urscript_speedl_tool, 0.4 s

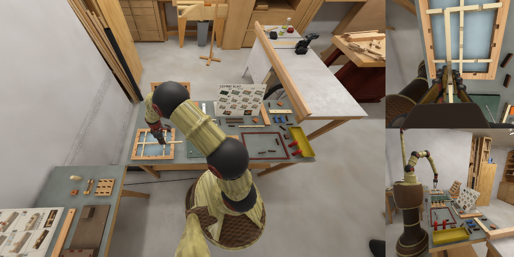R -223 901 400, 4 99 -10, -2 10 99, 11. Base. Camera 1884, 0 87 50, 100 0 0

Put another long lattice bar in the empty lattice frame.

speedl(in_tool([0.171, -0.030, 0.093, 0.01, 0.00, 0.00]), a=5)
rq_move(255)
set_base([0.000, 0.000, 0.000])
